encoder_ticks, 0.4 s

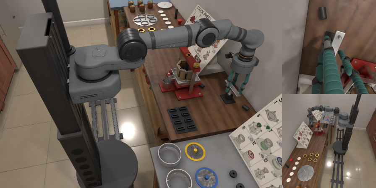R joints 8 -7 79 33 -21 76 8, 750 -35 885, 6 0 -100, -51 -86 -3, 56. Torso joints 840. Base. Camera 108 -682 1648, 15 68 -72, 98 -22 -1
2142,1968,2950,2423,1804,2913,2141,56,840,0,0,2048

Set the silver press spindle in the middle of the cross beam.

2140,1970,2952,2417,1802,2917,2140,31,840,0,0,2048
